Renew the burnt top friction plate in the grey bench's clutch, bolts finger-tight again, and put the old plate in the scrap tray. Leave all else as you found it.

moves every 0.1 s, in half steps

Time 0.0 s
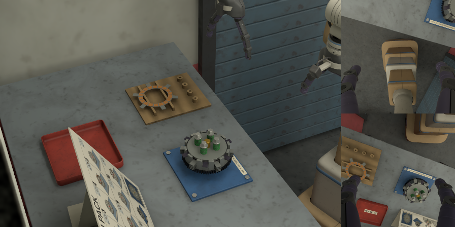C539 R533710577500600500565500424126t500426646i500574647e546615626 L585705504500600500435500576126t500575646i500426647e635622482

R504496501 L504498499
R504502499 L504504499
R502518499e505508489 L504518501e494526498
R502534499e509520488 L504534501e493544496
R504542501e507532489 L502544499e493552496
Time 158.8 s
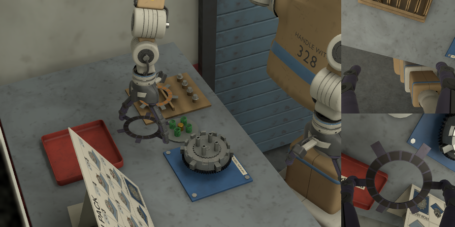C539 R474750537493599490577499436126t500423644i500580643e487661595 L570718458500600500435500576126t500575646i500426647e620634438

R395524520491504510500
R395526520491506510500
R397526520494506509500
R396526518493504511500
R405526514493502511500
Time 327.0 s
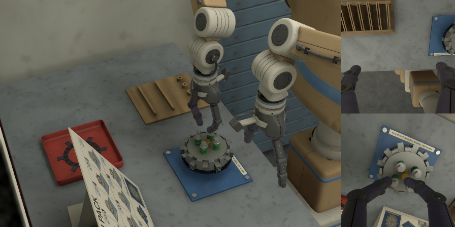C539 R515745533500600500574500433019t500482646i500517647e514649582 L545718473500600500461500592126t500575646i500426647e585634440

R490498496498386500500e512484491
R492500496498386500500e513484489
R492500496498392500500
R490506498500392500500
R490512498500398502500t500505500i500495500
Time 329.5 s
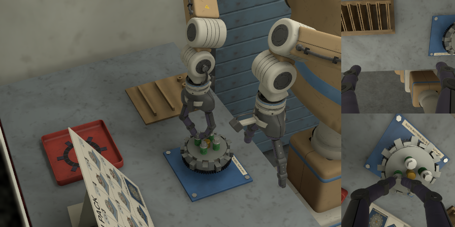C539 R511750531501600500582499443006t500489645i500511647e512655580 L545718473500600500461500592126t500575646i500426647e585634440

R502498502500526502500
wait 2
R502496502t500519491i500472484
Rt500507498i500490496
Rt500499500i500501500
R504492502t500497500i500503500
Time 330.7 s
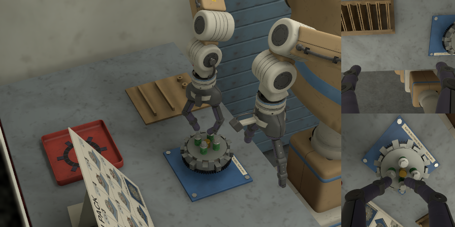C539 R515745530500600500595500468020t500481645i500518647e514650579 L545718473500600500461500592126t500575646i500426647e585634440

R539498486500402500500
R534508490500418500500t500501500
R526516493500436500500t500506500i500495500
R516522497500464500500
R508522500498486500500t500506500i500495500
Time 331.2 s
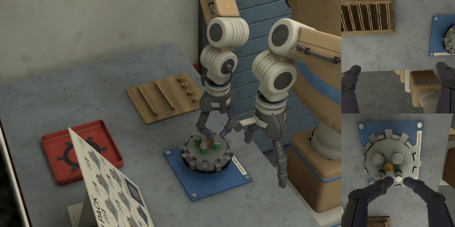C539 R523748527500600501594500535013t500485646i500515647e518649573 L545718473500600500461500592126t500575646i500426647e585634440

R502512502t500506500i500494500
R502502504500500500500t500501500i500495500
Rt500502499i500498499
R502498502500506500500t500511495i500486493
R500500502500532500500t500521489i500473485
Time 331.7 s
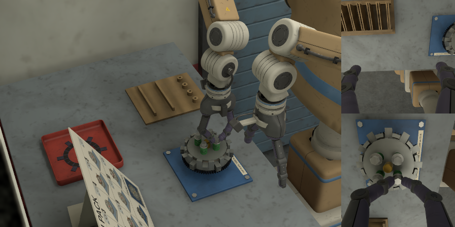C539 R523750526500600500594500534008t500487647i500512647e518650573 L545718473500600500461500592126t500575646i500426647e585634440

R500498502500560500500t500527485i500465478e494510502
R502498502500572500500
R502498502500570500500
R502498502500544500500
R502498504500516500500
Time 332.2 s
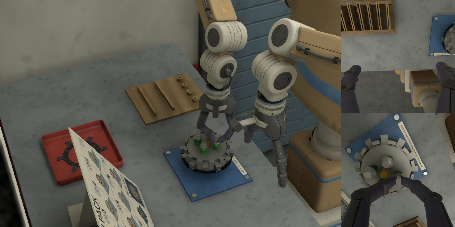C539 R523750526501600500598499481006t500489646i500512646e516653574 L545718473500600500461500592126t500575646i500426647e585634440

hold
hold
R502496502t500513494i500481491
Rt500501500i500499500
Rt500498500i500502500
R502492502t500496500i500504500
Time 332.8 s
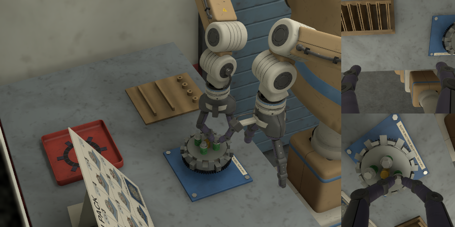C539 R523750526501600500598499480011t500486647i500513647e516653574 L545718473500600500461500592126t500575646i500426647e586634440

R500480502498498502500t500495499i500505499
R494468500498488502500t500495500i500505500
R476474491500462500500t500497500i500503500
R457488484500440500500t500499500
R463504486500448500500
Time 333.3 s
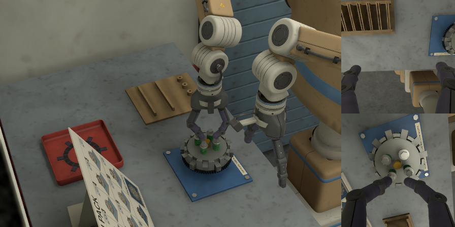C539 R517745524500600500600500506020t500481646i500518646e517650574 L545718473500600500461500592126t500575646i500426647e585634440

R480516493500468500500t500505500i500495500e507506484
R494520498500486500500
R500518502498496502500t500505500
R502510502t500505500i500495500
R502502502500500500500t500501500i500495500
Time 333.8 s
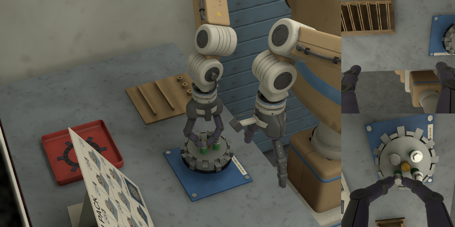C539 R514750523500600500598500521010t500486646i500513647e518652571 L545718473500600500461500592126t500575646i500426647e585634440

Ri500498500
R502498502500506500500t500510496i500487494
R500498502500532500500t500520490i500475486
R500498502500558500500t500526485i500466478
R502498502500572502500t500525486
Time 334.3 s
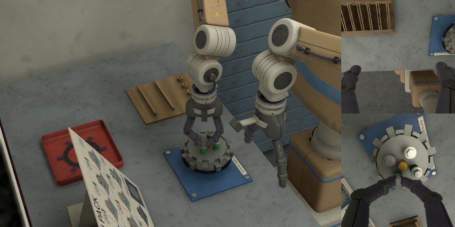C539 R514750523501600500600499498006t500488646i500511646e517653572 L545718473500600500461500592126t500575646i500426647e585634440

R502498502500568502500i500465477
R502498502500542500500
hold
hold
R502498502500520502500
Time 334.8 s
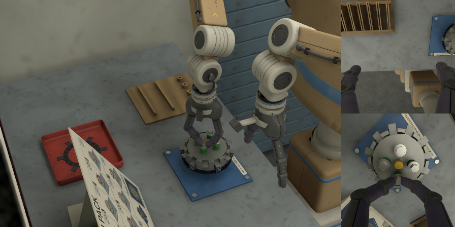C539 R514750523501600500593499464006t500488645i500511646e516656572 L545718473500600500461500592126t500575646i500426647e585634440

R502498502500538502500
R502498502500544502500
R502498502500542502500
R502498502500526502500
hold
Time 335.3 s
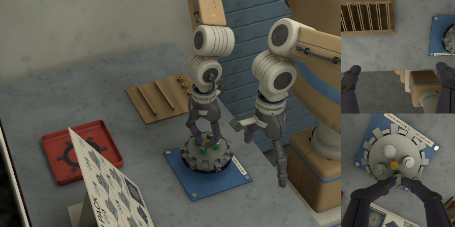C539 R514750523500600500577500436006t500488645i500511646e515658573 L545718473500600500461500592126t500575646i500426647e585634440

hold
R502496502t500519491i500472485
Rt500507497i500490496
Rt500499500i500501500
R502492504500500500500t500497500i500503500
R504478506500490500500t500495500i500505500e504480504
R507464512500476500500
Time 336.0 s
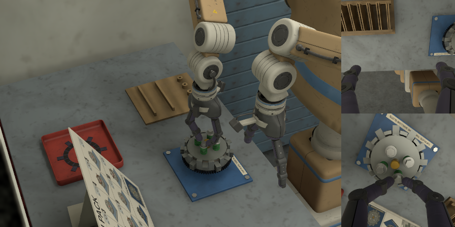C539 R514748523500600500579500439012t500485646i500514647e515656573 L545718473500600500461500592126t500575646i500426647e585634440

R511472523500444500500t500498500i500504500
R514486535500416500500t500499500i500502500
R514494539500402500500
R516498539500402500500t500499500e499476524
R514506533500414500500e501482518
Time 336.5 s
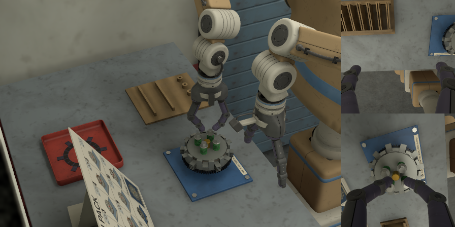C539 R518745532500600500598500518019t500482646i500517647e515648580 L545718473500600500461500592126t500575646i500426647e585634440

R511516527500432500500t500505500i500495500e498494510
R509522516500462500500t500505500
R504522508500486500500i500495500
R502514502t500505500i500495500
R502502502500500500500t500500501i500495500
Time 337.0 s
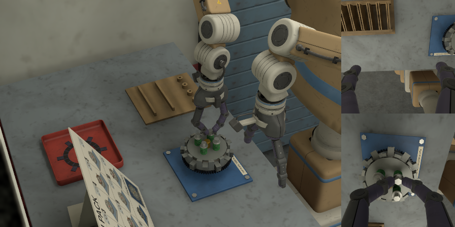C539 R519750535500600500591500541009t500487646i500513647e514649581 L545718473500600500461500592126t500575646i500426647e585634440

R502498502t500504498i500492497
R502498502500504500500t500514493i500479489
R500498502500528500500t500523487i500468480
R500498502500552500500t500525486i500466478
R500498500500562500500t500525486i500465477
